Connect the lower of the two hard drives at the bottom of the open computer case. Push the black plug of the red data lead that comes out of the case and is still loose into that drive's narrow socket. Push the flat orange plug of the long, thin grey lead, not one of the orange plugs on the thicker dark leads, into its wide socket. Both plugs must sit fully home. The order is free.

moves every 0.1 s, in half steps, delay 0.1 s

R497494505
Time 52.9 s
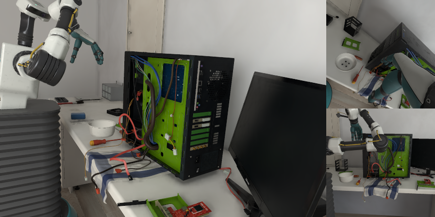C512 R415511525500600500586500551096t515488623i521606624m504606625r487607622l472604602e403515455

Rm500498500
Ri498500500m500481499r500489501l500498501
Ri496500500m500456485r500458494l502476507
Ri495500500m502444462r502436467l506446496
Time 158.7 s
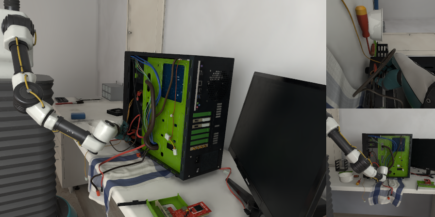C512 R463597525563556554454471584002t515534625i516559626m506544571r490540564l478540556e376546474

R480484484i499502500m500500502
R477478477i500500501l500500502
R474476470
R470472462i500498500
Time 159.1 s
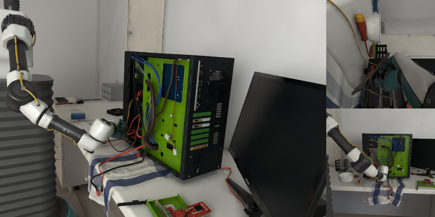C512 R460595522563556554454471584006t515532625i515563625m506544574r490540566l478540558e372543468

R468470458l501500501
R466470454
R467472456
R473476462i500501500l500499501
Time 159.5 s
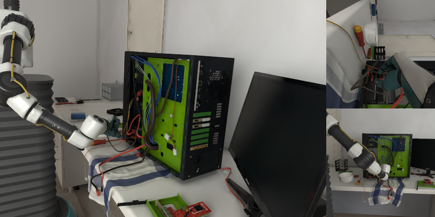C512 R454590513563557554454471584005t515532625i515561625m506544574r490540566l479540559e368534458

R479482474
R487490486
R495494497
hold
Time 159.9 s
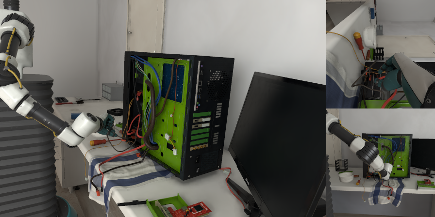C512 R450587507563556554454471584006t515532625i515562625m506544574r490540566l479539560e366526451

hold
hold
R499492502
R499478502e499486502
R501462503e498472503
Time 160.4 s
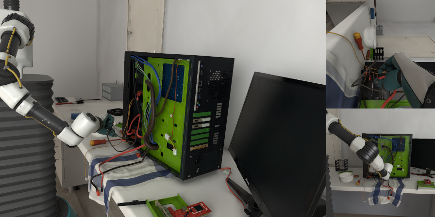C512 R450586507563556554454471584006t515532625i515562625m506544574r490540566l479539560e366525450

R501450503e497464505
R498458503e496470509
R496474502e496484509
hold
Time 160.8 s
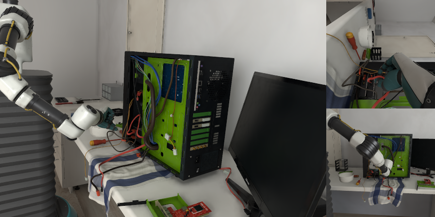C512 R450578507563556554454471584006t515532625i515562625m506544574r490540566l479539560e366518450

R500500500
hold
hold
hold
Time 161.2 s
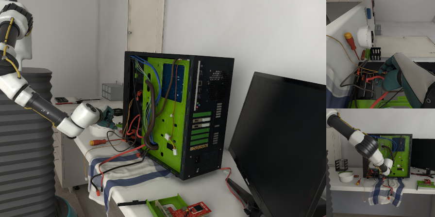C512 R450578507563556554454471584006t515532625i515562625m506544574r490540566l479539560e366518451

R496498499505506503500
R493500493510512507500t500499500
R489502485515520513500
R485504480519526515500
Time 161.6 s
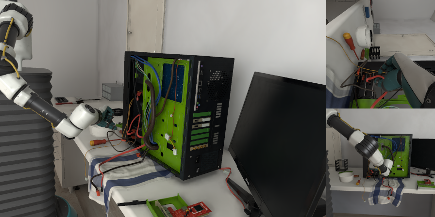C512 R449578506564556553458467585006t515532625i515562625m506544574r490540566l479539560e364518451

R483508476522530518500
R482510473522530518500
R483510471522530518500
R483510471522530518500i500501500
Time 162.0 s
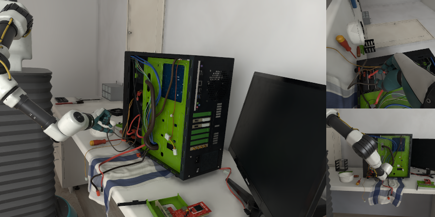C512 R446580501566556549479452585007t515531625i515562625m506544574r490540566l479539560e359518449

R483510471523530516500
R483510471521530515500
R482508473521532515500
R484508474521530515500t500499500
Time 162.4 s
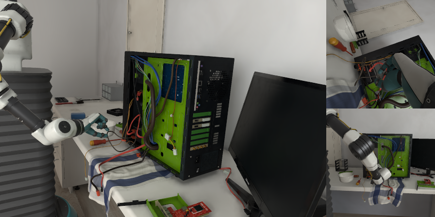C512 R443583495569557544502438578007t515531625i516563625m506544574r490540566l479539560e352518448

R484508474521530515500
R484508474523530516500
R485506475523530516500
R487506476523530516500
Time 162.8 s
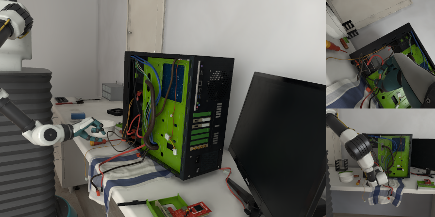C512 R440585489572558538524428565008t515530625i516563625m506544574r490540566l479539560e346517448

R487506476522530518500
R489508478522530518500
R492508477521528519500
R493510478521528519500
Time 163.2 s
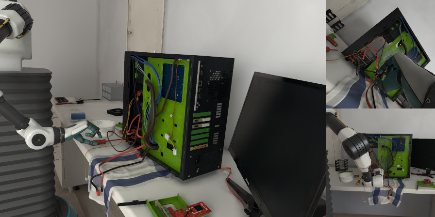C512 R437587483572561533544423547008t515530625i516563625m506544574r490540566l479539560e343516447

R496512478520528521500
R496514478520528524500i499501500
R500514478520526524500
R503516478519526525500
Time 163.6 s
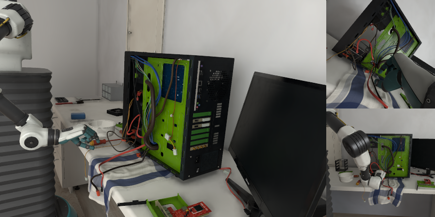C512 R436590478569567529562426525008t515530625i515563625m506544574r490540566l479539560e342513445

R506518477519526525500t500499500i500501500
R508518478518524527500
R512518476518524527500
R513516477518526527500
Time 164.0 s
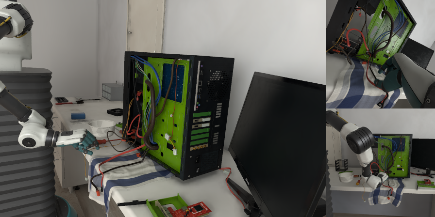C512 R437594473562574527576435504009t515530625i515563625m506544574r490540566l479539560e347509443

R515516479519526525500
R515514481519524525500
R513512485516520523500
R510506490510516517500
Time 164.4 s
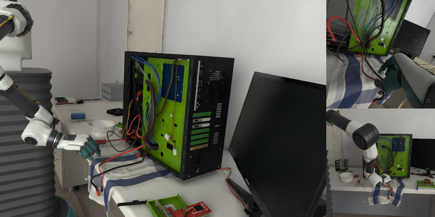C512 R439598468553580528585450482009t515529625i515564625m506544574r490540566l479539560e354504441

hold
R503498499501504503500
R501496503
hold
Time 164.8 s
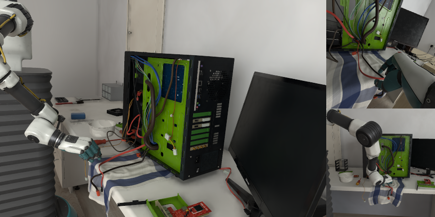C512 R440600467549583528587458474009t515529625i515564625m506544574r490540566l479539560e358502441

hold
R507506505
R512514508500498500500
R514518512
